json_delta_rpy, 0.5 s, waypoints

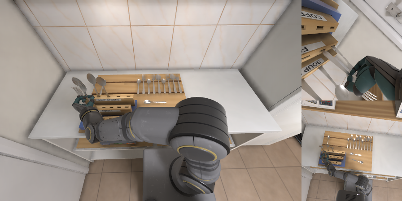R 355 425 193, 100 -1 -9, 0 100 -3, 0, tips 15 30 91, 15 46 92, 5 37 55. Base. Head -2 53. Camera 13 157 595, 60 -2 -80, -3 -100 0

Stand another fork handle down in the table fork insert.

{"arm": {"position": {"x": 0.6, "y": -1.0, "z": -7.6}, "rotation": {"roll": -0.1, "pitch": 0.0, "yaw": -0.7}, "thumb": {"thumb_x": 0.1, "thumb_y": 2.8, "thumb_z": -1.0}, "index": {"index_x": 0.1, "index_y": -3.6, "index_z": -2.1}, "middle": {"middle_x": -0.1, "middle_y": 0.0, "middle_z": 0.5}}, "base": {"forward": 0.0, "left": 0.1, "turn_left": 0.0}}
